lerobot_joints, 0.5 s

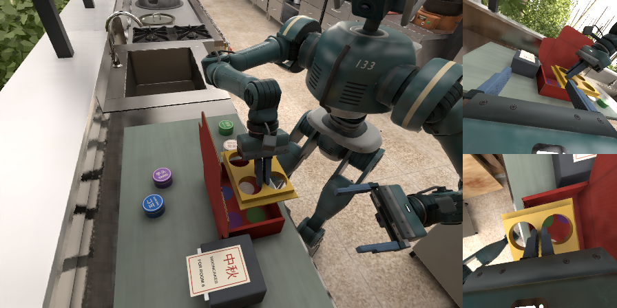R joints 84 11 -74 88 -100 85 10, 476 74 129, 13 31 -94, 91 -41 0, 7. L joints -27 42 26 135 -91 31 -23, 417 271 151, 84 -54 -7, -52 -83 20, 110. Torso joints 343. Base. Camera 795 311 588, -48 -54 -69, -77 64 4
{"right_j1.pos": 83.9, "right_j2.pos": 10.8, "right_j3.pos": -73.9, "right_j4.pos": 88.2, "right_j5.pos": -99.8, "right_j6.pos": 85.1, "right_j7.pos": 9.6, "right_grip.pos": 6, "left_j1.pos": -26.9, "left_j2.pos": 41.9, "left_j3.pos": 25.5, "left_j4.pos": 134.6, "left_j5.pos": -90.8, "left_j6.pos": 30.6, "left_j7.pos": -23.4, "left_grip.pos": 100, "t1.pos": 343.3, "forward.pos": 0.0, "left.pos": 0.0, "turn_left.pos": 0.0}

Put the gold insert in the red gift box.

{"right_j1.pos": 83.6, "right_j2.pos": 7.7, "right_j3.pos": -74.4, "right_j4.pos": 74.6, "right_j5.pos": -99.5, "right_j6.pos": 82.6, "right_j7.pos": -1.4, "right_grip.pos": 4, "left_j1.pos": -27.0, "left_j2.pos": 41.9, "left_j3.pos": 25.6, "left_j4.pos": 134.6, "left_j5.pos": -90.8, "left_j6.pos": 30.6, "left_j7.pos": -23.4, "left_grip.pos": 100, "t1.pos": 343.3, "forward.pos": -0.1, "left.pos": 0.0, "turn_left.pos": 0.0}
